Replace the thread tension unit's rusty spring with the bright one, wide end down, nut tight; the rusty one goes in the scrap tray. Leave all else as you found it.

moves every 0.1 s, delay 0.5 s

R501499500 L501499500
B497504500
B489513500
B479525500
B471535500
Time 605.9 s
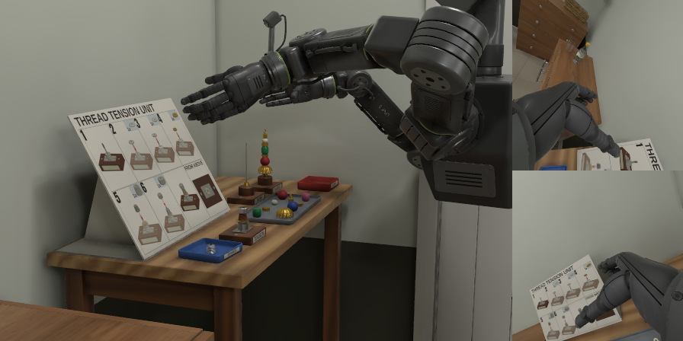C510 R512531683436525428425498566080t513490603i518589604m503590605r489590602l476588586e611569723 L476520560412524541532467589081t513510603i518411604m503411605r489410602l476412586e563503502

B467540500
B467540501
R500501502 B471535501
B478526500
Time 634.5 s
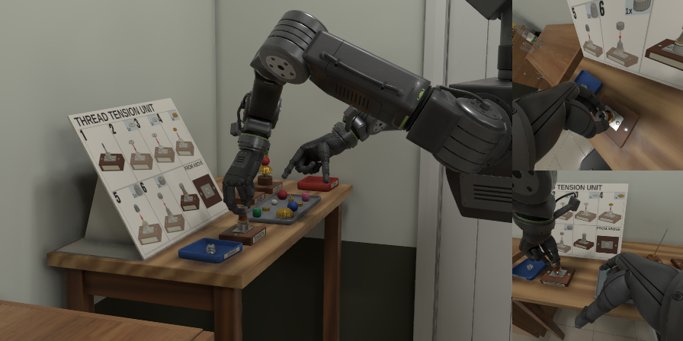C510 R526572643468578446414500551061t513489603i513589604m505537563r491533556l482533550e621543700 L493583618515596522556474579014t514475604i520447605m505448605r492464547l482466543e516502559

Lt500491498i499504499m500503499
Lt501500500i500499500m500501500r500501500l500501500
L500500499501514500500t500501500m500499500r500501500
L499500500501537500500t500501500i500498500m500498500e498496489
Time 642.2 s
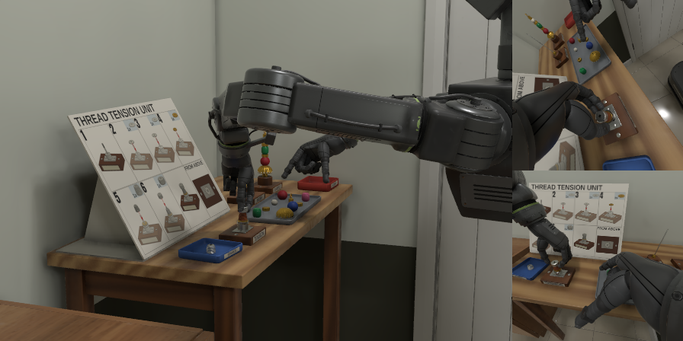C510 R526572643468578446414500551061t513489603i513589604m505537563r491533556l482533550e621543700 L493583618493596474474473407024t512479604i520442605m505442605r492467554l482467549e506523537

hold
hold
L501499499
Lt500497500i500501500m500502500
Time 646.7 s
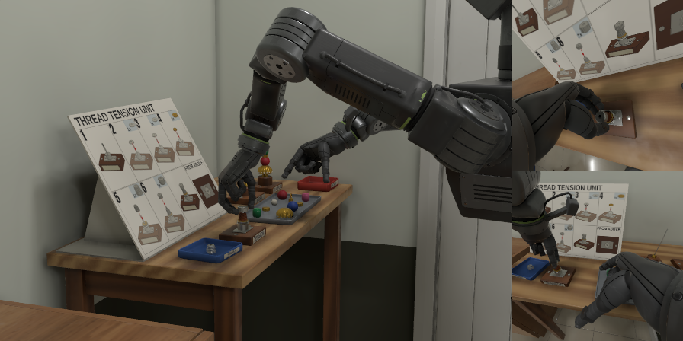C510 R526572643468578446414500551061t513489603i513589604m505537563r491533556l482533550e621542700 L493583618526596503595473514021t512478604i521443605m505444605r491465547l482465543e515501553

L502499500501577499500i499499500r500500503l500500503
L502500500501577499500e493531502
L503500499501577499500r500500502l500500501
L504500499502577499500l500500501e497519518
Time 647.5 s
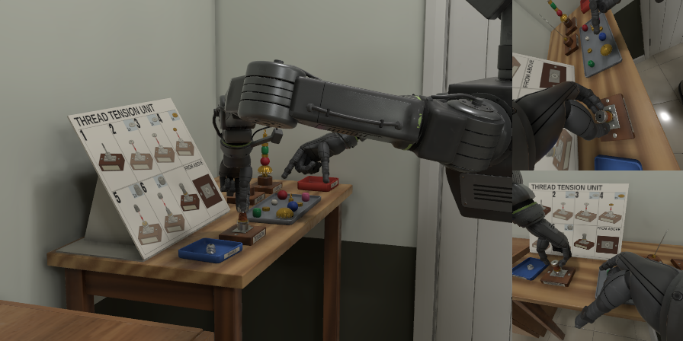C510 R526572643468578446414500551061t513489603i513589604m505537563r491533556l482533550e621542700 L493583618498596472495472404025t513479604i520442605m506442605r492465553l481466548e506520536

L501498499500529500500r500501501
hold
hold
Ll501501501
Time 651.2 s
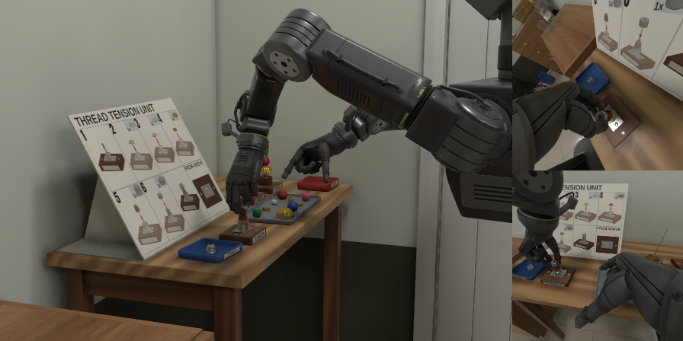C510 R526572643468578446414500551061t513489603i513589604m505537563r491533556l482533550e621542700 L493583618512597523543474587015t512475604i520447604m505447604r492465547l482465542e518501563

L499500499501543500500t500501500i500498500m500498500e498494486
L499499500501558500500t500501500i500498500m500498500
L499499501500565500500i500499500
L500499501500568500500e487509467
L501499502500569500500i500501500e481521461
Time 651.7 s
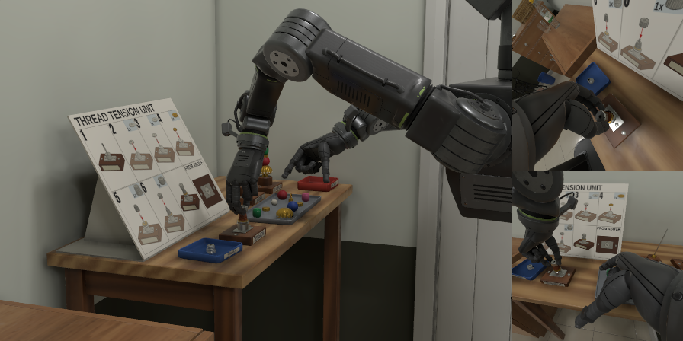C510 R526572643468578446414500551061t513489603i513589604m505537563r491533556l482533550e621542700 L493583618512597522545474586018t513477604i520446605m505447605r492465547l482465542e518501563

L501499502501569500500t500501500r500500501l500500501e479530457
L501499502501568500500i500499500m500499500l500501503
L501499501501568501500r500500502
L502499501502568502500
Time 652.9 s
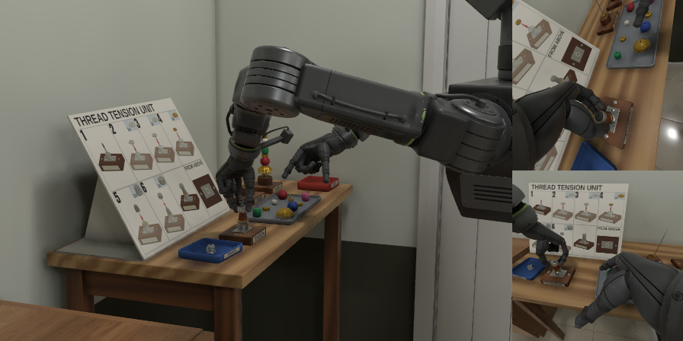C510 R526572643468578446414500551061t513489603i513589604m505537563r491533556l482533550e621543700 L493583618509598484543482411023t513479604i520443605m505443604r492466551l482466546e508515533

Ll500500501
hold
hold
Lt500495500i500503500m500503500
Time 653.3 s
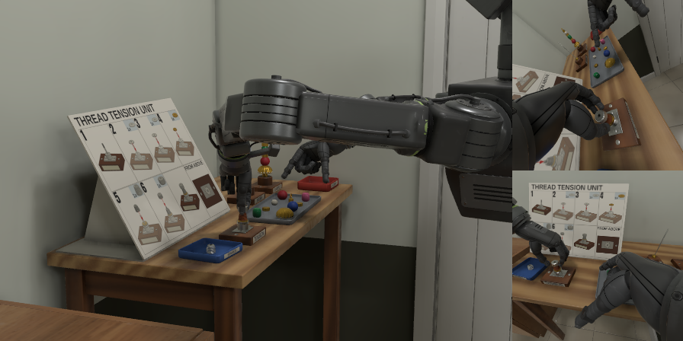C510 R526572642468578446414500551061t513489603i513589604m505537563r491533556l482533550e621542700 L493583618500600499495499400024t513479604i520443605m505442605r492466554l482467548e506525524

hold
Li500503501m500503501
L502499500500498500500t500497500i500503501m501504501
L501499500500485500500t500500499i500499500m500499500
L501500500500471500500t501493498i499502499m500502499r500500499
L502500499500460500500t502485495i499505497m500505497r500500498l500500498
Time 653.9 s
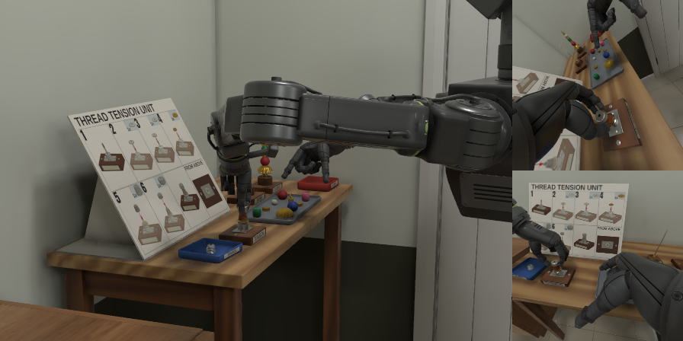C510 R526572642468578446414500551061t513489603i513589604m505537563r491533556l482533550e621542700 L493583618500600500494500400023t513479604i520443605m505442605r492466555l482467550e506526523

L503499500500456500500t502481494i499509497m500508497r500500497e503478509
L502498500500454500500t502484495l501500498
L501498501501453501500r500500498l501499498
L501498501501452501500i498509498m499508497r500500498e499491524
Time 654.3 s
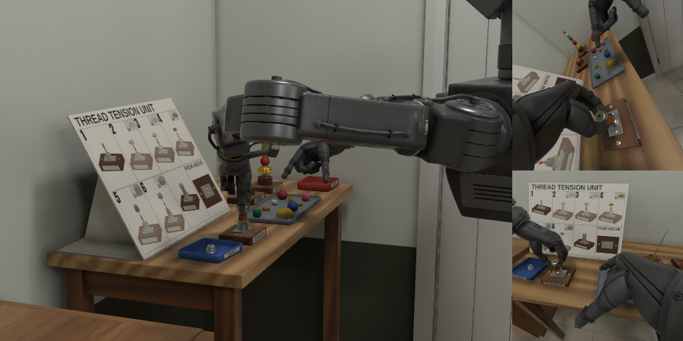C510 R526572642468578446414500551061t513489603i513589604m505537563r491533556l482533550e621542700 L493583618500600500499500400017t513476605i520446606m505446606r492466555l482467550e506525523

L501498501501452501500t504484495r500500498l500500498
L501498501500452501500r500500498l500500498
L501499500500453501500e501491540
L501499500499453501500t504483494r500500498l500500498e505483545
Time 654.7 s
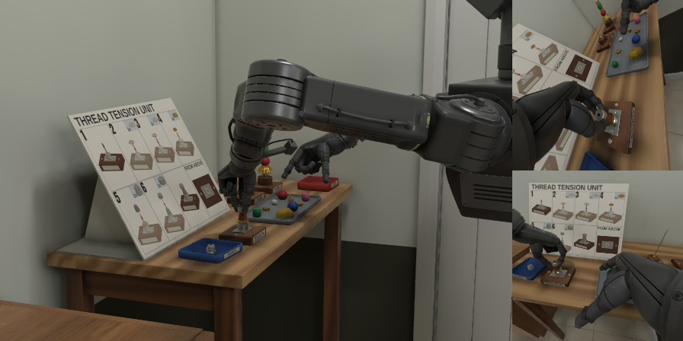C510 R526572642468578446414500551061t513489603i513589604m505537563r491533556l482533550e621542700 L493583617501600499545499411014t511472603i520446605m505446605r492466553l482467548e508519524

L501499500499453501500e511474550
L500498500499452500500e518467555
L500497500499452500500m501505497r499499499l500499499e523467556
L500496499499452500500e526471555
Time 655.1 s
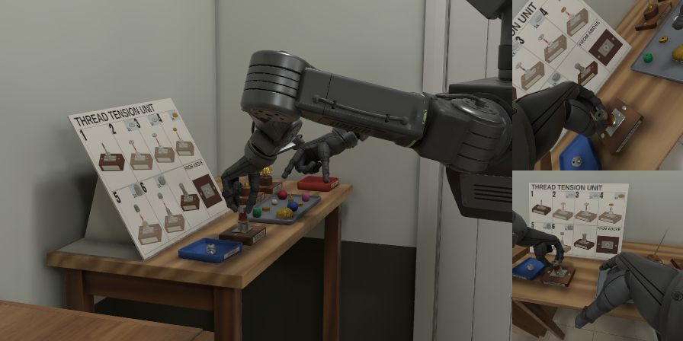C510 R526572642468578446414500551061t513489603i513589604m505537563r491533556l482533550e621542700 L493583618501600500585499447013t512473604i520447605m504447604r492467550l482466545e507516532

L500496499499455501500e527477551
L500496499499467501500e520486537
Lt502483493m500505498r500499499
hold
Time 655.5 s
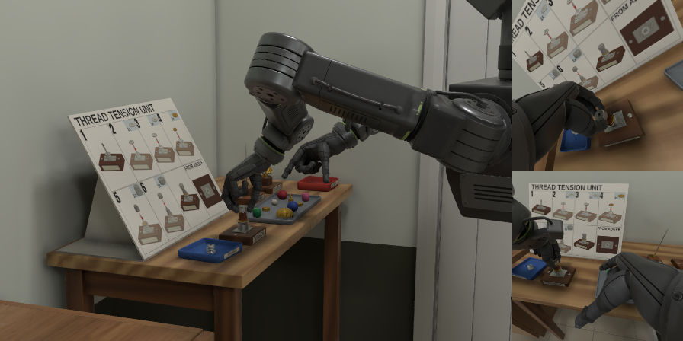C510 R526572643468578446414500551061t513489603i513589604m505537563r491533556l482533550e621542700 L493583618501600501600499497013t512473604i520447605m504448604r492467549l482466544e510509547

hold
hold
hold
Rt500505501i500495501 L501495499t502485495m499507498r500499500
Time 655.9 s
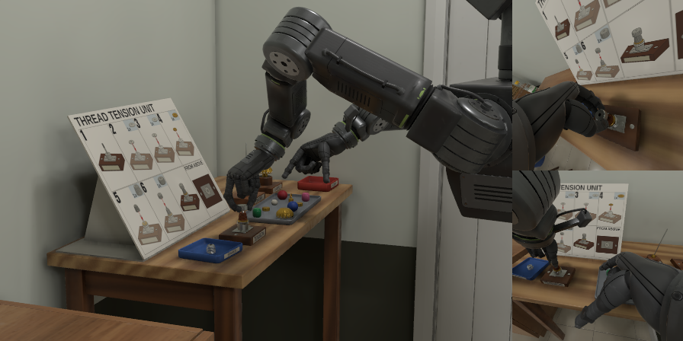C510 R526572643468578446414500551061t513489603i513589604m505537563r491533556l482533550e621542700 L493582618500600500589500545013t513473604i520446605m505448604r491466548l482465543e518500563

Rt500511501i500490501 L500490497
Rt500511501i500488501 L499484493e505488494
R500500498t500513500i500487500 L497479487500502500500e509480490
R494501494t500512500i500487500 L495477481500505500500e508478481
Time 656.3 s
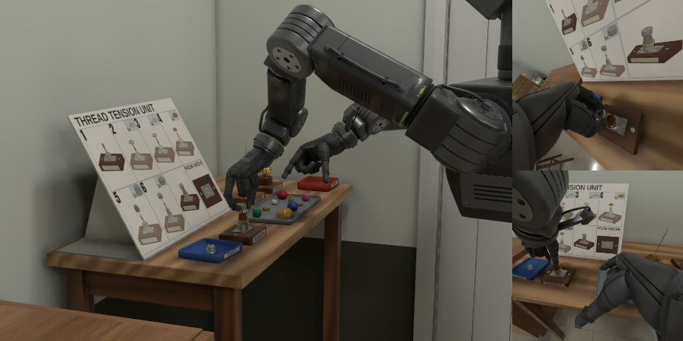C510 R526572643468578446414500551061t513489603i513589604m505537563r491533556l482533550e621542700 L493582618500600500586500551013t513472603i520446605m505447604r492465547l482465543e519500564

R486502489t500512500i500487500 L493477476500509500500e504481472
R477504484t500513500i500488500 L491482473500514500500e500485464
R470505480t500504500i500496500r500500499 L490487472500518500500e497490459
R466507477t501514498i501487498m500500498r500500498l500500498 L490491473500521500500e493497455
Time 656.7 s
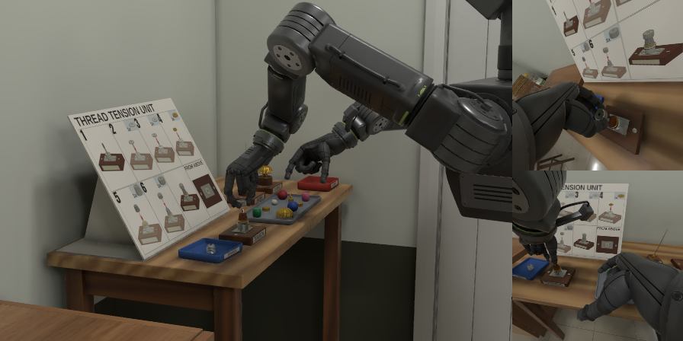C510 R526572643468578446414500551047t513499605i513579605m505537563r491533556l482533550e621542700 L493580617500600500586500551013t513472604i520446605m504447604r492464547l482465543e520498563

R464507475t500499500i500498500m500499500r500500499l500499500 L491493474500523500500
R463507475t500503500m500500501 L492494474500524500500
R463506475t500509498i500491498m500500499r500501500l501500500 L493494474500524500500e491514446
R466506477t499501500i499502500m500501500r500500501l500501500 L493494474500524500500e489525441
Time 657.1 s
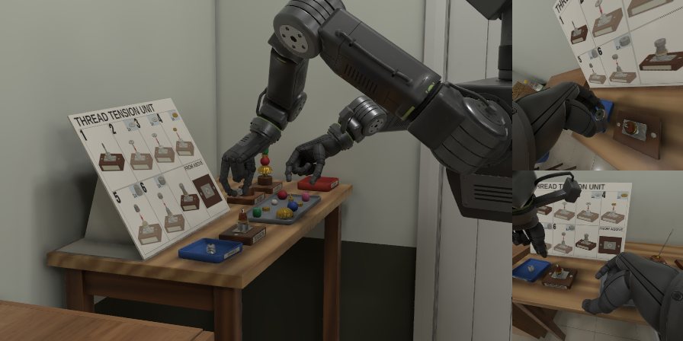C510 R522573640468578446414500551025t513513605i513564605m505537563r491533556l482533550e616543698 L490572611500600500590500543013t513472604i520446605m504447604r492464547l482465543e522491555

R470505480t500499500 L492494474500524500500t501485494i498510496m501506497e489534439
R477504485m500500501l500500501 L491494474500525500500e492538440
R485502489 L492494475500525500500e496540442
R492501494 L492494475500524500500e500542446
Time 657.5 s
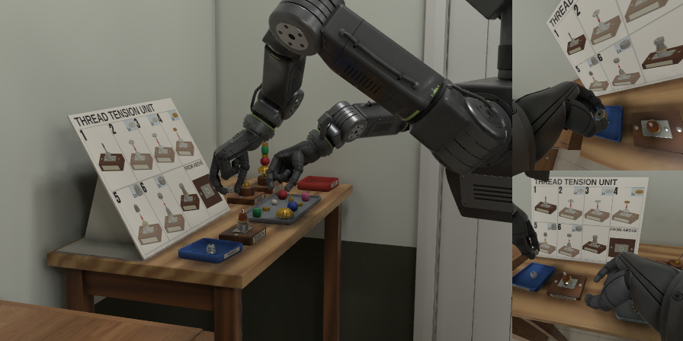C510 R510576633468578446414501551016t513518604i513558605m505536562r492533555l482532550e603545693 L486570602500600500598500519013t513472604i520446605m504447604r492464547l482465543e520490539

R497500497 L492494475500524500500e504541451
L492494475500523501500e508535457
L493495476500523501500e510531463
L494495479500520501500e510526470
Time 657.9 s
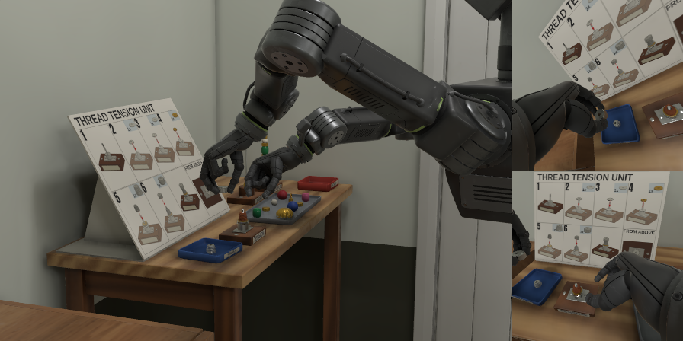C510 R499578626468578446414500551015t513520604i513559605m505537562r492533556l482533550e593547686 L483568593500600500600500491013t513473604i520446605m505447604r492464547l482465543e516499519

L495496483500517500500
L497497489500511500500
hold
hold
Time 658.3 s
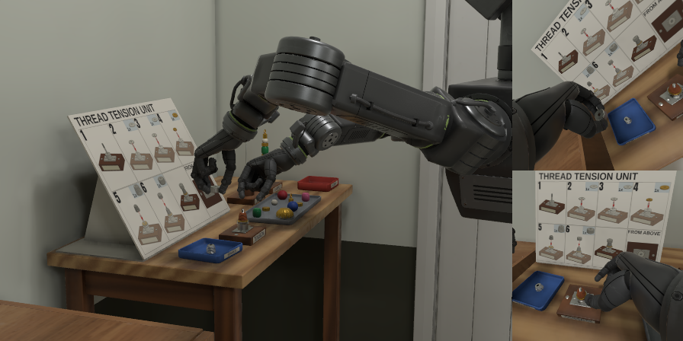C510 R497578624468578446414500551016t513519604i512560605m505537562r492533556l482533550e591547684 L480566585501600500593499463013t512473603i520446605m505447604r492464547l482465543e517512502

hold
hold
hold
R501499500
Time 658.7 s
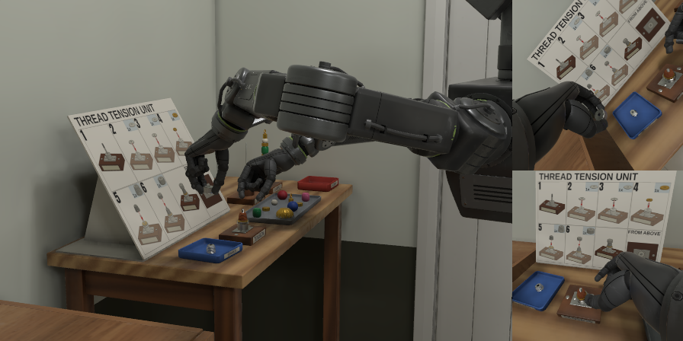C510 R497578624468578446414500551016t513519604i512560605m505537562r492533556l482533550e591547684 L478565579500600500584500445013t512473603i520446605m505447604r492464547l482465543e520520493

hold
L502499501
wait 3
R500503497
R498508494
R496513490 Lt502484495i499509498
R494515488
R494515488
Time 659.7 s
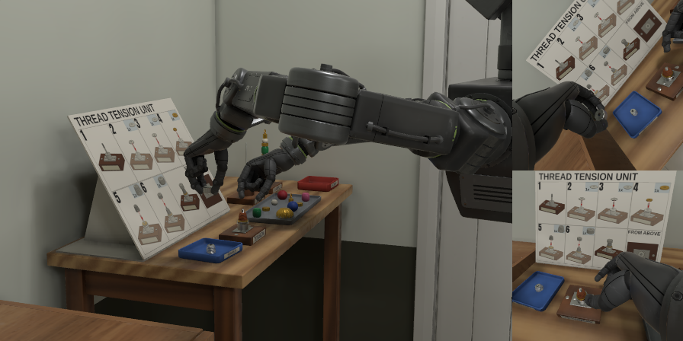C510 R497578624468578446414500551016t513519604i512560605m505537562r492533556l482533550e591547684 L478565579500600500583500444013t512473603i520446605m505447604r492464547l482465543e520520493

R496514490
R497511493
R499508496
R500505498
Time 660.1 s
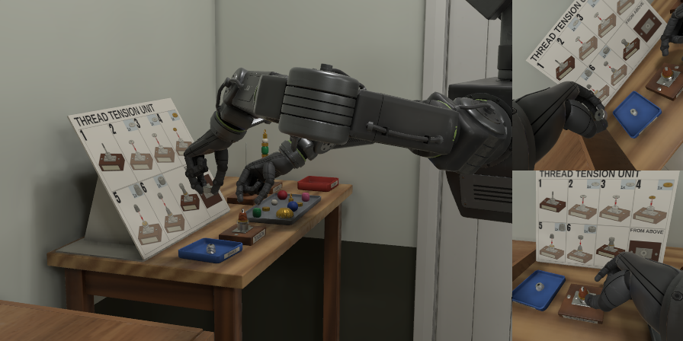C510 R496580623468578446414500551016t513519604i512560605m505537562r492533556l482533550e590549683 L478565579500600500583500444013t512473603i520446605m505447604r492464547l482465543e520520493

R501502499
hold
hold
Rt500502500i500499500
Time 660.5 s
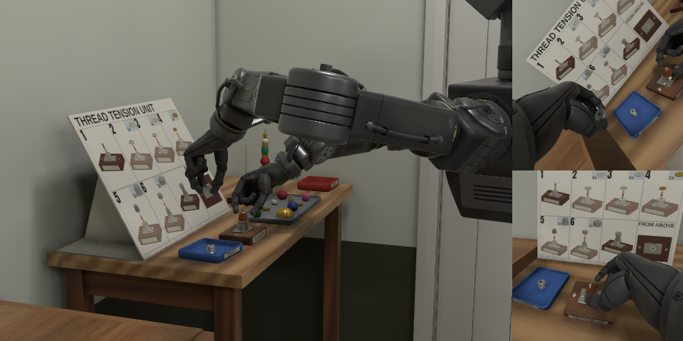C510 R494585619468578446414500551016t513519604i512560605m505537562r492533556l482533550e587552679 L478565579500600500583500444013t512472604i520446605m505447604r492464547l482465543e520520493

Rt500504500i500496500
hold
Rt500503500i500496500
Rt500503500i500496500
Ri500496500
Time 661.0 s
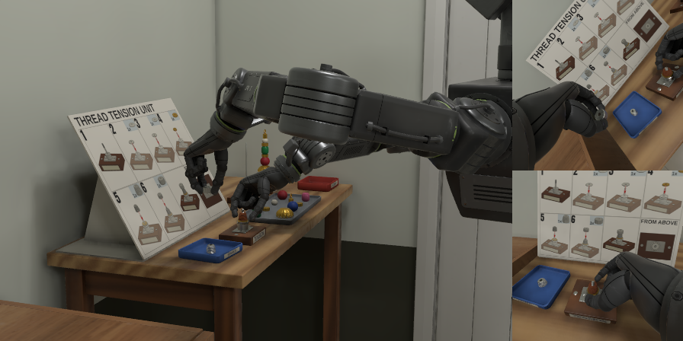C510 R494587619468578446414500551016t513519604i512560605m505537562r492533556l482533550e587553679 L478565579500600500583500444013t512472604i520446605m505447604r492464547l482465543e520520493

Rt499503500i500496500
Rt500503500i501496500
Rt500503500i500501500
Rt500501500i500498500
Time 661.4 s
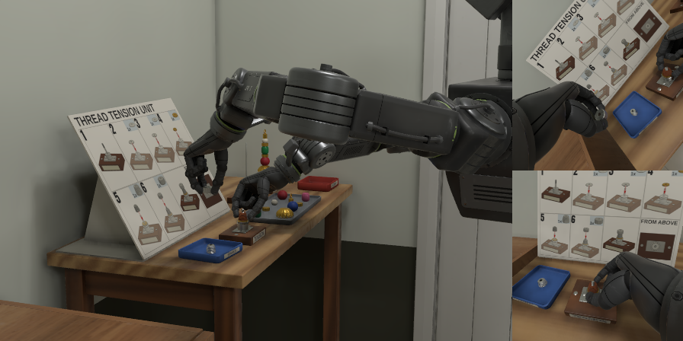C510 R493587619468578446414500551010t513523604i513556605m505537562r492533556l482533550e587553679 L478565579500600500583500444013t512472604i520446605m505447604r492464547l482465543e520520493

Rt500504499i500494498m500500499r500501499l500500499
Rt501508497i502488496m500500497r500500497l501500498
R501499500t501510497i502488496
R501495500t501511497m500500497l501500498
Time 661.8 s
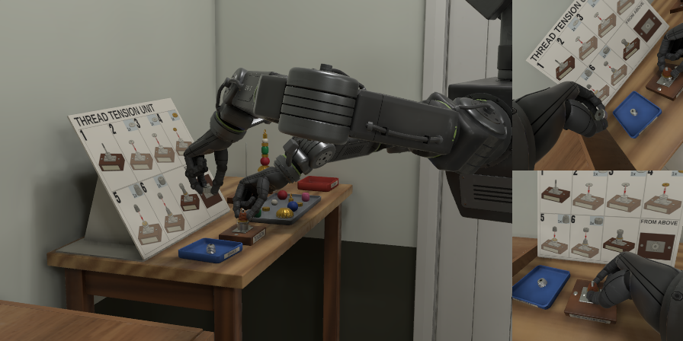C510 R493587619468578446414500551006t513526604i513553605m505537562r492533556l482533550e587553679 L478565579500600500583500444013t512472604i520446605m505447604r492464547l482465543e520520493

R502490500m500500497r500500498l501500498
R502484500r500500498
R502481500m500500497r500500498l500500498
R501479500
R501479500m500500497r500500498l500500498e497484501 Lt503485495i498509497
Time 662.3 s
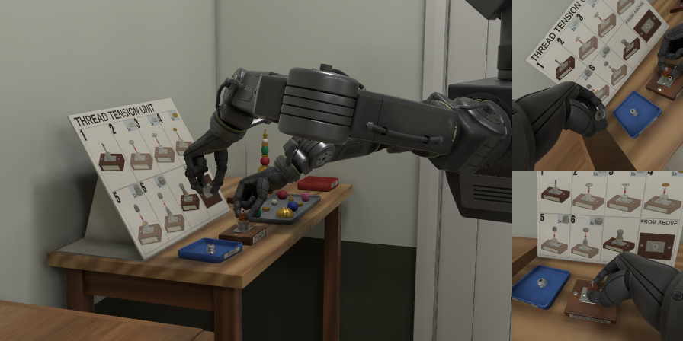C510 R493587619468578446414500551005t513527604i513551605m505537560r492534554l482533549e587553679 L478565579500600500583500444013t512472604i520446605m505447604r492464547l482465543e520520493

R501484500e498487501
Re499494500
Rm500501498r500501498l500501499
hold
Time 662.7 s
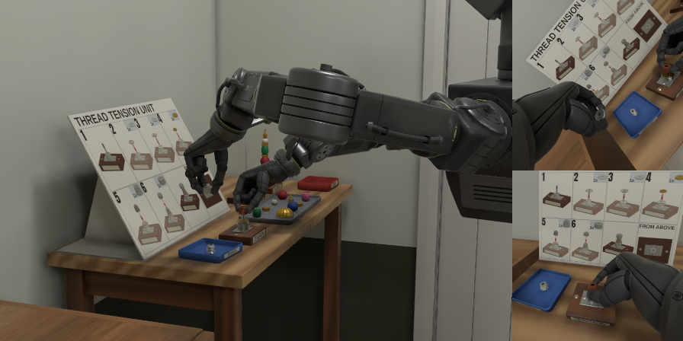C510 R494583619468578446414500552004t513527604i513551605m506537557r492533552l483533547e586551679 L478565579500600500583500444013t512472604i520446605m505447604r492464547l482465543e520520493

hold
hold
R507494511502502499500r500501499l500501499
R513489523504505498500
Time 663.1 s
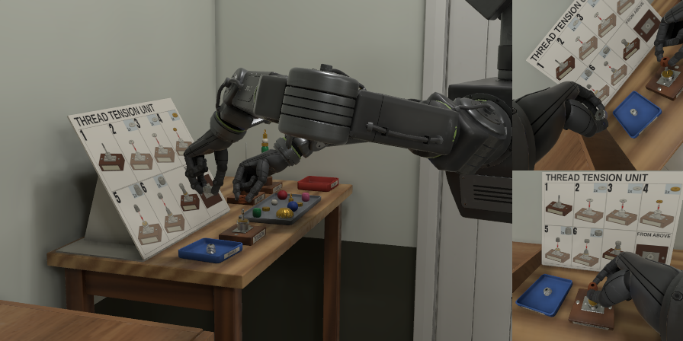C510 R493577619468578446414500551004t513527604i513551605m506537554r492533550l482533545e586547680 L478565579500600500583500444013t513473604i520446605m505447604r492464547l482465543e520520493

R520484537506507496500
R525482546507508495500e524480523
R527481553507509494500e529478525
R528482557507510494500r499501499e532478525
R529483560507510494500
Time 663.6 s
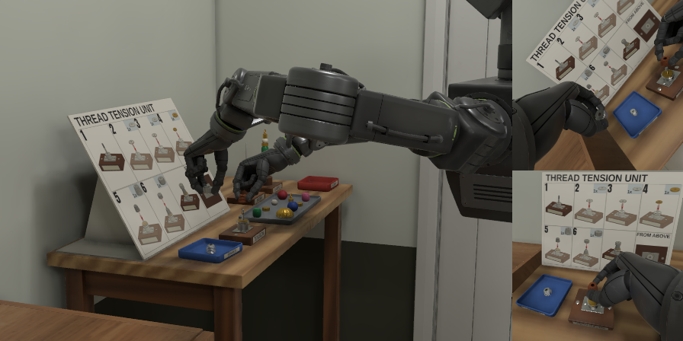C510 R494577619468578447414500552005t513527604i513551605m506538553r492534548l482534544e586547680 L478565579500600500583500444013t513473604i520446605m505447604r492464547l482465543e520520493

R529485562507510495500
R529487563506511495500
R528490564505511495500e538489518
R528492564504511496500
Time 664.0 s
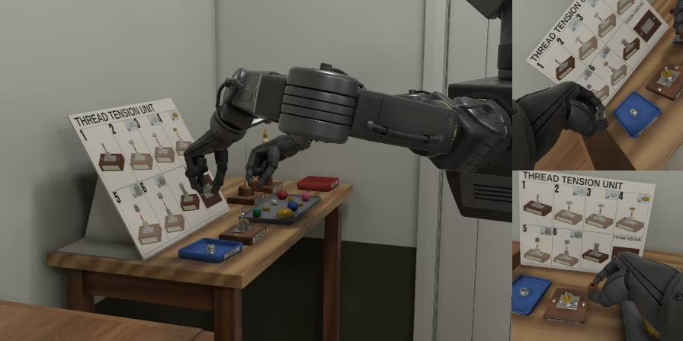C510 R501572633467583455419500559005t513527604i513551605m506538553r492535548l482535543e594541687 L478565579500600500583500444013t513473604i520446605m505447604r492464547l482465543e520520493

R527495564503512496500
R527497564503512497500 L502499500
R526499564502513497500
R526501565502513498500e534499508
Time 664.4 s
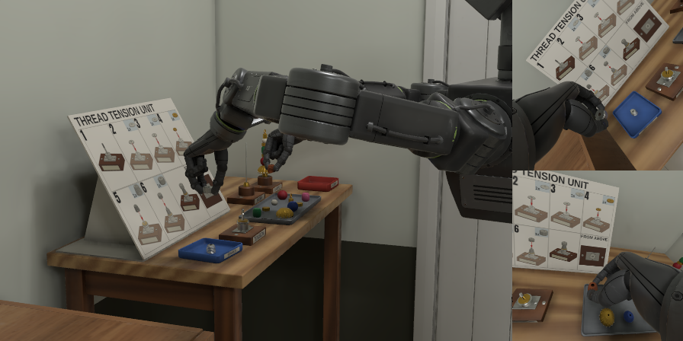C510 R510567653467588465427500568005t513527604i513551605m506538553r491536547l482535543e605536694 L478565579500600500583500444013t513473604i520446605m505447604r492464547l482465543e520520493

R525504565501514499500e530499506
R524506565501514500500
R524509564500515500500
R524512563500515501500
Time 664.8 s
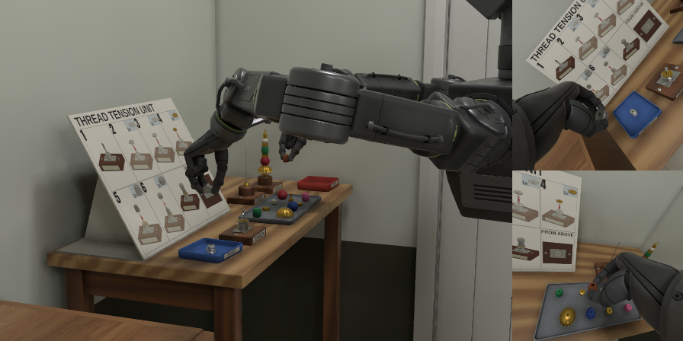C510 R519565675467590473437500577005t513527604i513551605m506538553r491536547l482535543e618534699 L478565579500600500583500444013t513473604i520446605m505447604r492464547l482465543e520520493

R523515563500516501500
R522518562500516502500
R521520562500517503500e512505501 Lt501484494m499506498
R520524560500518504500
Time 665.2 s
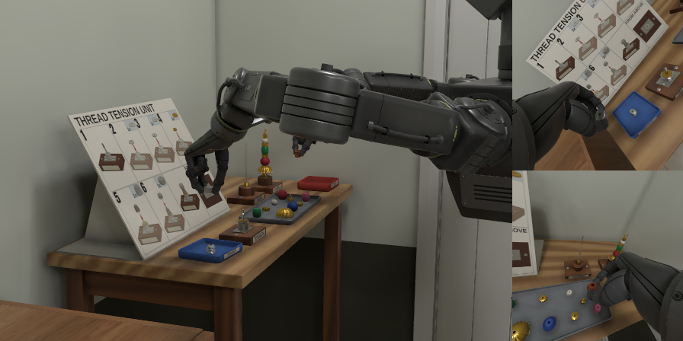C510 R527566696465591479449500586005t513527604i513551605m506538553r491536547l482535543e629534701 L478565579500600500583500444013t513473604i520446605m505447604r492464547l482465543e520520493

R519527558499519504500
R517528552499518504500
R514526545500516504500
R510520534501512504500
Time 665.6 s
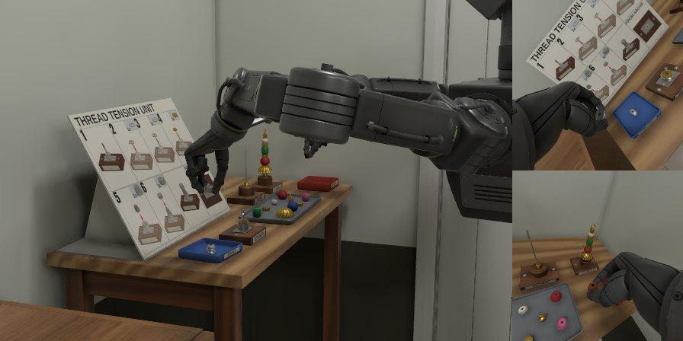C510 R534571718461591485465500594005t513527604i513551605m506538553r491536547l482535543e636537702 L478565579500600500583500444013t513473604i520446605m505447604r492464547l482465543e520520493

R507515523501508503500
R504509513501505501500
hold
R501501502500501500500
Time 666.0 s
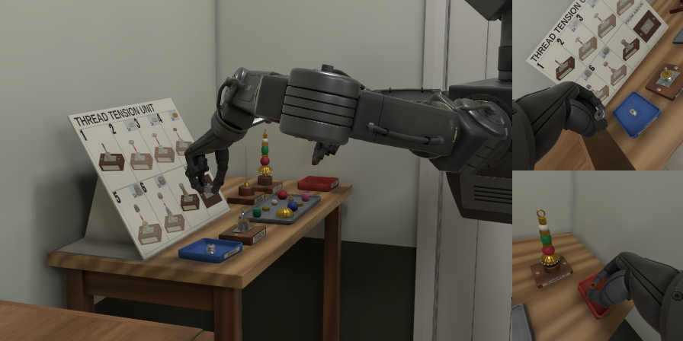C510 R540580738455589492485501599005t513527604i513551605m506538553r491536547l482535543e639540702 L478565579500600500583500444013t512472604i520446605m504447604r492464547l482465543e520520493

hold
hold
hold
R498504498
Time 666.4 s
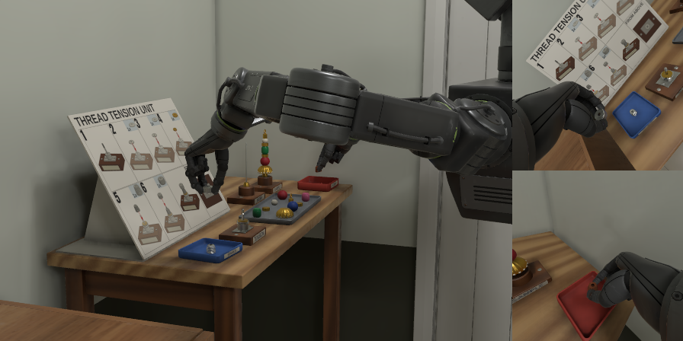C510 R543586747451587498496500600005t513527604i513551605m506538553r491536547l482535543e638542702 L478565579500600500583500444013t512472604i520446605m504447604r492464547l482465543e520520493

R495509497
R492514496
R491517496
R492517496
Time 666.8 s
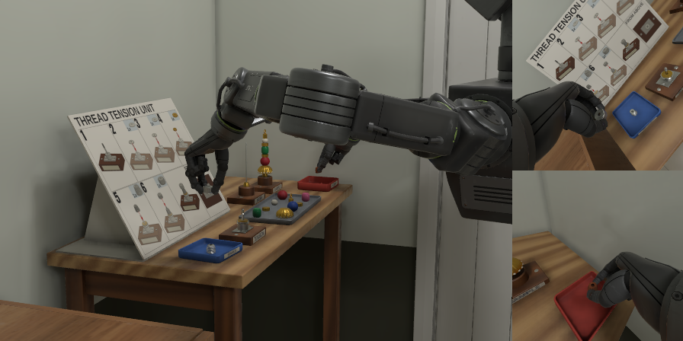C510 R543586748451587498497500600005t513527604i513551605m506538553r491536547l482535543e638542702 L478565579500600500583500444013t512472604i520446605m504447604r492464547l482465543e520520493

R493516497
R496513498
R498509498 Lt502486495i499510496
R499505499
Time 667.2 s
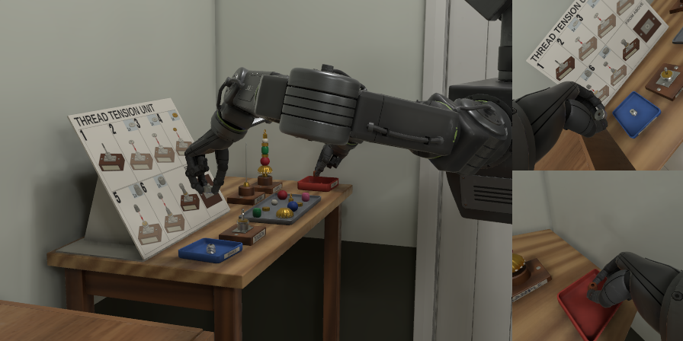C510 R541589747451587498496500600005t513527604i513551605m506538553r491536547l482535543e637544702 L478565579500600500583500444013t512472604i520446605m504447604r492464547l482465543e520520493

R500502499
hold
hold
Rt500508498i501492498
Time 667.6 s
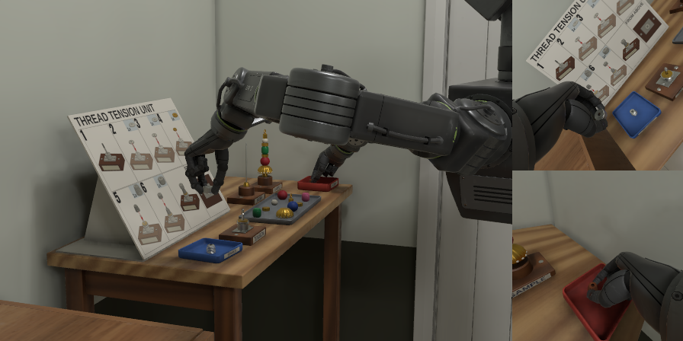C510 R539595747451587498496500600005t513527604i513551605m506538553r491536547l482535543e634546701 L478565579500600500583500444013t512472604i520446605m504447604r492464547l482465543e520520493

Rt500503499i500497499
Rt500499500i500501500
Rt500499500i500501500
Rt500498500i500502500
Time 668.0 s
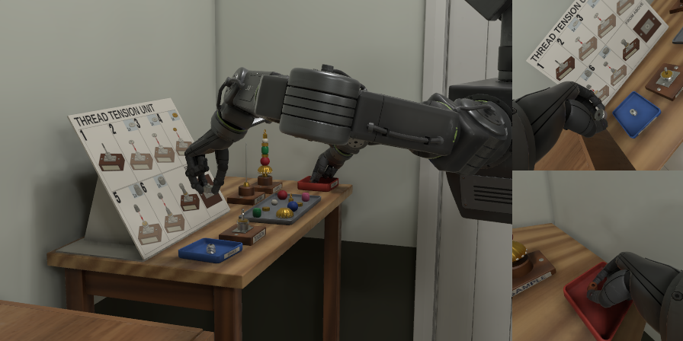C510 R539596747451587498497500600006t513526604i513552605m506538553r491536547l482535543e633547701 L478565579500600500583500444013t512472604i520446605m504447604r492464547l482465543e520520493

R501499499t500498500i500502500
R500492498t500494500i500505500m500500501r500499501l500500501
R499483495500499501500t500493500i500505500m500499505r500498503l500499503
R497474487500497501500t500495500r500499505e503490501
R494469478500495501500t500498500m500500505l501499504e504488501
R489467465500493502500m500500505r500500502l500500503e503488501
R485468455500491502500r500500502e501489501
R483470448499489503500m500499503e497490501
R481473443499488502500r500500502l500500501
